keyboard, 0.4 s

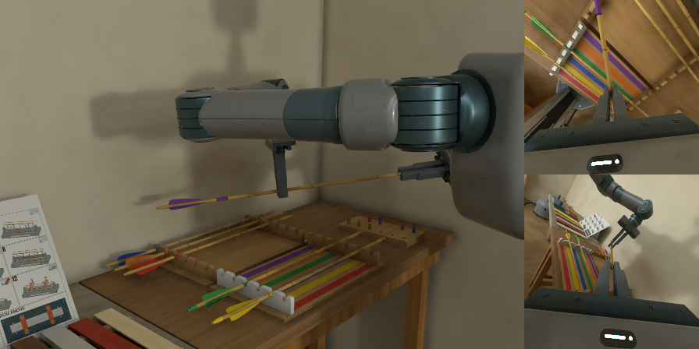R 383 331 1417, -98 10 -15, -18 -52 83, 9. L 54 372 1368, 10 99 -5, -14 6 99, 8. Base. Camera 581, 0 23 97, 100 0 0

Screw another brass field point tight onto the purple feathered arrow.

R> a1 k48 e6 l8 x9 L> r1 w1 i14 q1 j2 x7
